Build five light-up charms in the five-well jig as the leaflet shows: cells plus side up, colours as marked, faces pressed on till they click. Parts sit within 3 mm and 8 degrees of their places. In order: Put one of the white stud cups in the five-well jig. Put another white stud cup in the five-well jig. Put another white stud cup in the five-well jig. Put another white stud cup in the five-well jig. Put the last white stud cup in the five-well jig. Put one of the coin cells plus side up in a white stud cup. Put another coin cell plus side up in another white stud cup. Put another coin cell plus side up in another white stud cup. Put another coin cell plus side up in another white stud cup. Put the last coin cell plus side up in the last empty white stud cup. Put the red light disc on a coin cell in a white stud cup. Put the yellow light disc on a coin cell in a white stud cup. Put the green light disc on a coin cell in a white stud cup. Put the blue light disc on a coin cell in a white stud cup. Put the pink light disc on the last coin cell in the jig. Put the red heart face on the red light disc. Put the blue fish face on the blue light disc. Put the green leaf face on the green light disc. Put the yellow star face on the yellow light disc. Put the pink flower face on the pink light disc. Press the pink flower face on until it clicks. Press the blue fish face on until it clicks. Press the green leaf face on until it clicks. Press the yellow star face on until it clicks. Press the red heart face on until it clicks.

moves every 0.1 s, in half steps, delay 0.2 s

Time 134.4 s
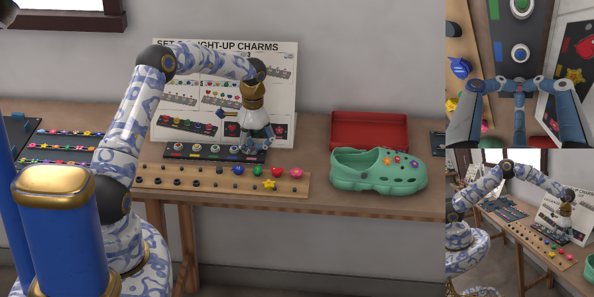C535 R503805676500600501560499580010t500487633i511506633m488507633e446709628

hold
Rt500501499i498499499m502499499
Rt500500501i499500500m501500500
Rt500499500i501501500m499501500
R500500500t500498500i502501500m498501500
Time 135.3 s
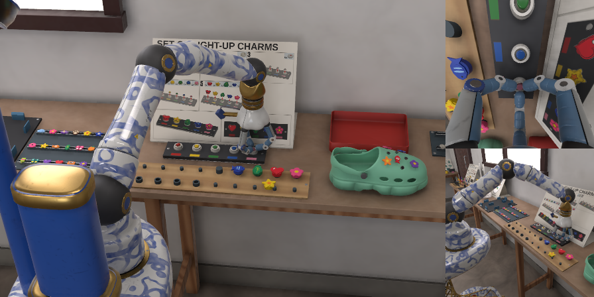C535 R503804676500600501560499580014t500485633i513507633m487507632e446709628

R509472484500468500500
R513478477500454500500
R519484471500446500500
R521490465500444500500e513484480
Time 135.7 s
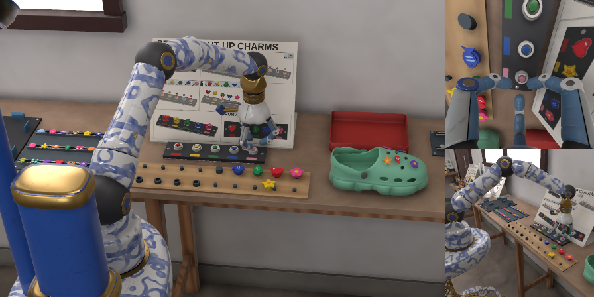C535 R504799675500600501549499587029t500478633i519511633m481511632e447705626

R523494464500442500500
R521498465500442500500
R520500464500442500500
R520502464500442500500
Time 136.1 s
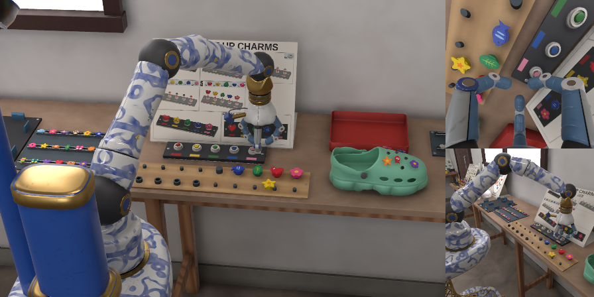C535 R509796668500600500510500599030t500477633i520511633m480511632e450702621

R523502464500442500500
R523502464500442500500
R521504465501442501500
R520504467503444500500
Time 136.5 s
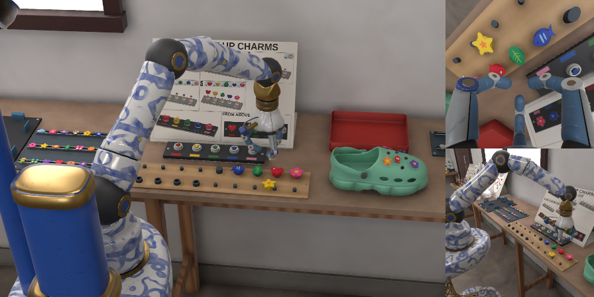C535 R513797660500600500468500595030t500477633i520511633m480511632e455699616

R517502470501452499500
R515500475500462500500
R511500483500472500500
R508500488500482500500
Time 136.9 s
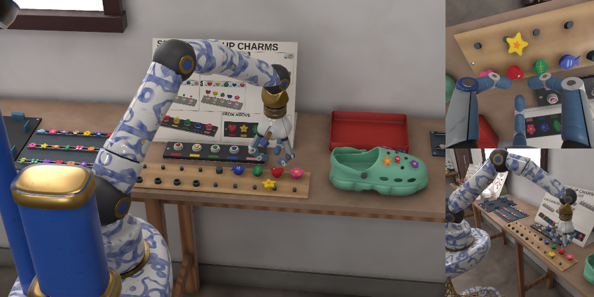C535 R518798653500600501433499574030t500477633i520511633m480511632e459697610

R503500494500490500500
hold
hold
hold
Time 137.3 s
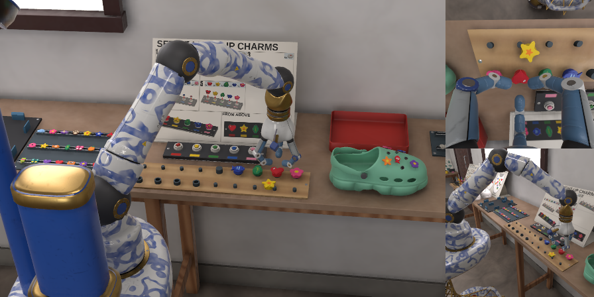C535 R519798650500600500422499563030t500477633i520511633m480511632e461697608

R499512499
R497524500
R497528500
R499526499499498499500
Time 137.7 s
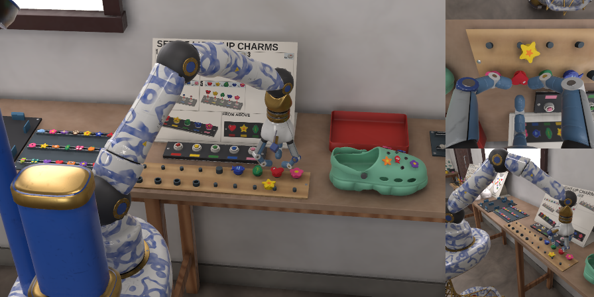C535 R519800650500600500422499563030t500477633i520511633m480511632e461697609

R500522500
R500516500
R500510500
R500506500
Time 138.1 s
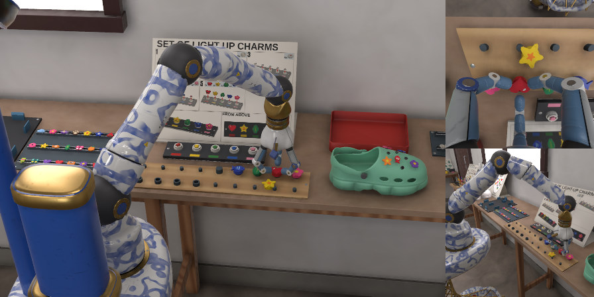C535 R519805650500600500422500562030t500477633i520511633m480511632e462699610

hold
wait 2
Rt500506500i496498500m504498500
hold
Rt500505500i496498500m504498500
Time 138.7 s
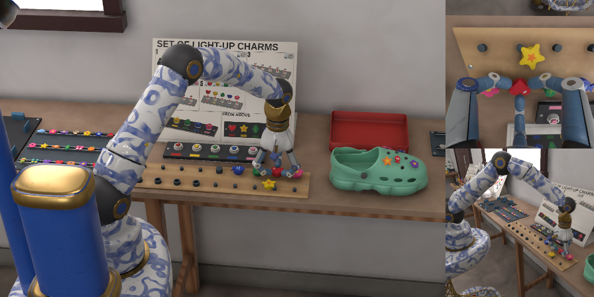C535 R519806650500600500422500562030t500477633i520511633m480511632e463700610

Rt500499500i499500500m501500500
Rt500501499i497498498m503498498
Rt500503497i494497496m506496496
R500496500i495497496m505497496
R500488500t500504498i495497497m505497497e493496502
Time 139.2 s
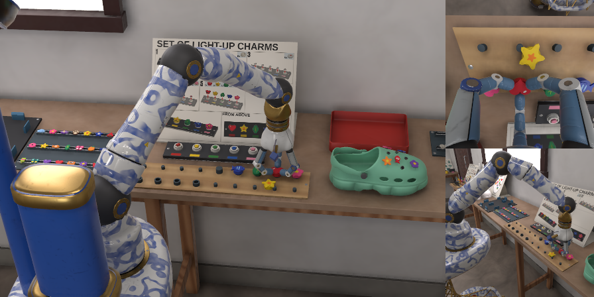C535 R519806650500600500422500562023t500481633i517510633m483510632e463700610

R497472500e487488499
R494456503e483482492
R479448511e476474491
R453450522e463470493
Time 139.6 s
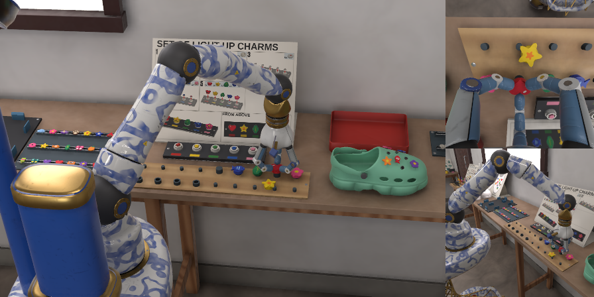C535 R518802650500600500422500562022t500481633i517509632m483509632e461698610

R429464535e453470500
R412484542e451478506
R406496546e452484510
R404502545e454488512
